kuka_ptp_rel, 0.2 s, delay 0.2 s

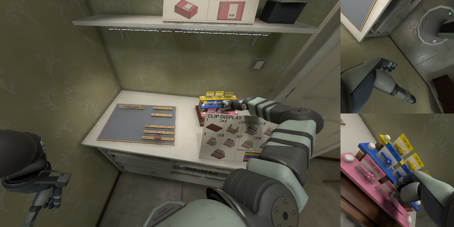R joints 126 78 21 72 18 2 -65, 490 -639 120, 11 -7 -99, 90 -41 13, 2, tips 13 31 104, 20 45 106, 6 45 105, -8 36 46. L joints 162 23 41 133 70 -51 -32, 265 248 337, -71 44 -55, -62 0 79, 81, tips 13 10 103, 18 -89 104, 3 -90 105, -11 -90 102. Torso joints 824. Base. Head -26 47. Camera 125 -37 717, 61 -29 -73, -43 -90 0

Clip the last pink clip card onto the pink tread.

R: PTP_REL {A1 -0.05, A2 -0.03, A3 0.01, A4 -0.03, A5 -0.03, A6 -0.02, A7 0.03}
R: GRIP(14.6)
R: SET_index({index_x 0.0, index_y 1.2, index_z 0.0})
R: SET_middle({middle_x 0.0, middle_y 1.2, middle_z 0.0})
R: SET_ring({ring_x 0.0, ring_y -2.1, ring_z 3.8})
